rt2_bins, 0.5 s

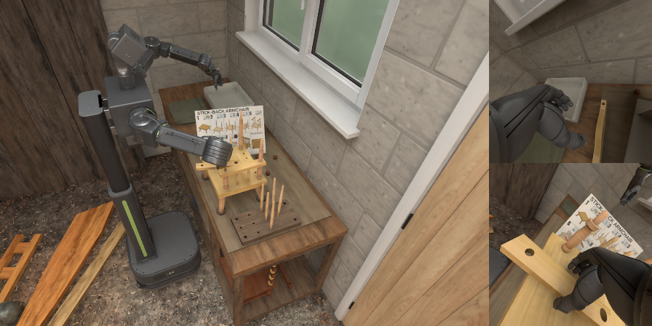R 385 -115 195, 0 0 -100, 25 97 0, 55, tips 13 5 105, 18 73 105, 3 73 106, -10 74 102, -23 75 92. L 575 374 359, 6 -20 -98, -71 -70 10, 52, tips 13 -7 104, 17 -72 105, 3 -72 105, -10 -72 102, -23 -74 92. Base. Camera 52 -1202 1243, 30 67 -68, 92 -40 2

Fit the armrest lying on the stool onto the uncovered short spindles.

0 128 127 127 128 128 128 102 128 131 128 128 125 128 129 124 128 128 124 128 128 124 128 128 128 128 128 128 128 90 128 128 128 128 128 128 128 128 128 128 128 128 128 128 128 128 128 128
